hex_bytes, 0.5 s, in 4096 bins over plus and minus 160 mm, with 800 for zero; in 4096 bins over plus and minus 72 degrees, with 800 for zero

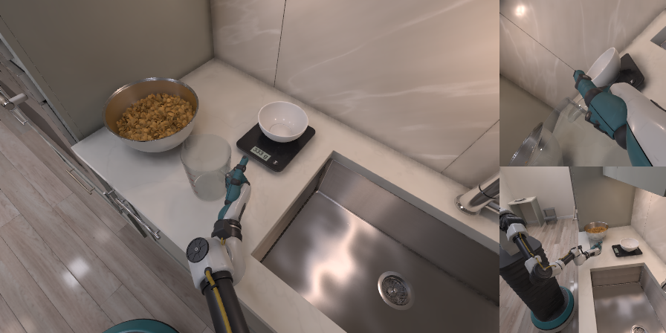R -55 527 368, -57 0 82, 82 0 57, 0, tips 64 96 79, 22 49 69, 5 50 70, -12 47 69, -30 50 74. Camera 1550, 3 81 58, 100 -4 0

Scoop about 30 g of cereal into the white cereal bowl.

89F800807800800800FFF8008008007FF7FA7E58007FC7EB8007FF7F28067F27DB
